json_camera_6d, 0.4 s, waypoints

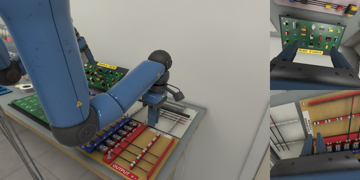R 67 114 649, -5 92 40, -55 30 -78, 13. L -267 -164 941, 22 64 74, -82 -29 49, 94. Base. Camera 1223, 5 -92 -40
{"right": {"position": [0.067, 0.114, 0.649], "rotation": [0.835, 0.257, -0.486, -0.547, 0.305, -0.779], "gripper": 0.013}, "left": {"position": [-0.267, -0.164, 0.941], "rotation": [-0.529, 0.714, -0.459, -0.820, -0.290, 0.494], "gripper": 0.094}, "base": [0.000, 0.000, 0.000]}

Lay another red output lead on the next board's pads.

{"right": {"position": [0.132, 0.085, 0.743], "rotation": [0.835, 0.258, -0.486, -0.548, 0.310, -0.777], "gripper": 0.013}, "left": {"position": [-0.267, -0.164, 0.941], "rotation": [-0.529, 0.714, -0.459, -0.820, -0.289, 0.494], "gripper": 0.094}, "base": [0.000, 0.000, 0.000]}
